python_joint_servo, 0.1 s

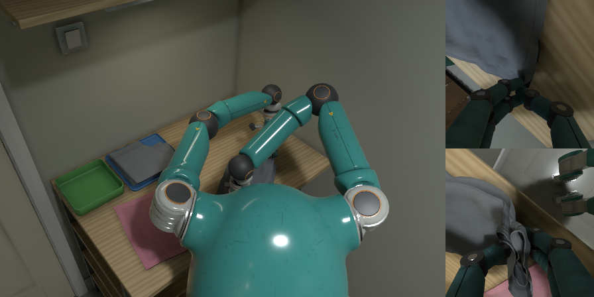R joints 139 23 -94 127 91 -71 -38, 279 53 859, 20 -4 -98, -97 16 -21, 0, tips 0 -10 145, 12 4 147, -12 5 147. L joints 115 19 -75 50 -72 94 48, 522 -85 869, -30 -11 -95, 95 -16 -28, 0, tips 0 3 144, 12 -3 147, -12 2 145. Torso joints 394. Base. Camera -494 146 1820, 74 -3 -67, 0 -100 4
right.servo_j([2.423, 0.397, -1.640, 2.217, 1.587, -1.243, -0.671])
right.gripper.move(0.000)
right.move_thumb(0.000, -0.010, 0.145)
right.move_index(0.012, 0.004, 0.147)
right.move_middle(-0.012, 0.005, 0.147)
left.servo_j([2.012, 0.323, -1.305, 0.876, -1.260, 1.636, 0.846])
left.gripper.move(0.000)
left.move_thumb(0.000, 0.003, 0.144)
left.move_index(0.012, -0.003, 0.147)
left.move_middle(-0.012, 0.002, 0.145)
torso.move(0.394)
base.move(0.000, 0.000, 0.000)

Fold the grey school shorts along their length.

right.move_thumb(0.000, 0.016, 0.131)
right.move_index(0.012, -0.016, 0.136)
right.move_middle(-0.012, -0.016, 0.136)
left.servo_j([2.015, 0.359, -1.296, 0.958, -1.250, 1.636, 0.897])
left.move_thumb(0.000, -0.011, 0.137)
left.move_index(0.012, 0.011, 0.140)
left.move_middle(-0.012, 0.011, 0.140)
